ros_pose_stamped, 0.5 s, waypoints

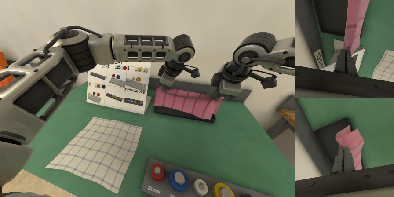R 532 -141 191, 40 -2 -92, -92 5 -40, 2. L 546 77 191, 41 24 -88, -91 17 -38, 2. Base. Camera 123 26 430, 77 24 -59, 30 -95 0
right_pose: {position: {x: 0.5319, y: -0.1413, z: 0.1914}, orientation: {x: -0.672, y: 0.712, z: -0.146, w: 0.140}}
right_gripper: {position: 0.0021}
left_pose: {position: {x: 0.5455, y: 0.0773, z: 0.1907}, orientation: {x: -0.642, y: 0.726, z: -0.048, w: 0.241}}
left_gripper: {position: 0.0020}
base: {forward: 0.0000, left: 0.0000, turn_left: 0.000}

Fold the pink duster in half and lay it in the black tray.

right_pose: {position: {x: 0.6761, y: -0.1498, z: 0.1829}, orientation: {x: -0.689, y: 0.639, z: -0.234, w: 0.249}}
right_gripper: {position: 0.0012}
left_pose: {position: {x: 0.6622, y: 0.0686, z: 0.1814}, orientation: {x: -0.636, y: 0.675, z: -0.112, w: 0.356}}
left_gripper: {position: 0.0000}
base: {forward: -0.0002, left: 0.0000, turn_left: 0.000}
